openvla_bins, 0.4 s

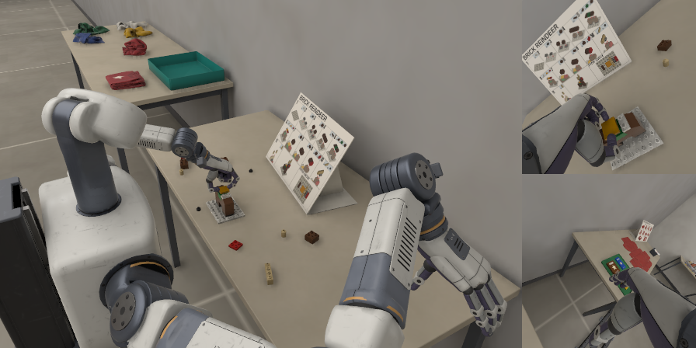R 302 201 660, 2 85 53, 80 30 -52, 96, tips 15 -12 123, 21 106 124, 4 106 125, -13 107 122, -28 104 102. L -124 55 1387, 4 87 49, -91 24 -35, 16, tips 17 -25 107, 18 -67 109, 6 -45 63, -10 -43 56, -22 -42 51. Base. Camera 853, -2 -85 -53

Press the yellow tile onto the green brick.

128 128 128 128 128 128 255 128 128 128 128 128 128 128 128 128 128 128 128 128 128 128 129 131 128 125 126 126 2 128 128 128 128 128 128 128 128 128 128 128 128 128 128 128 128 128 128
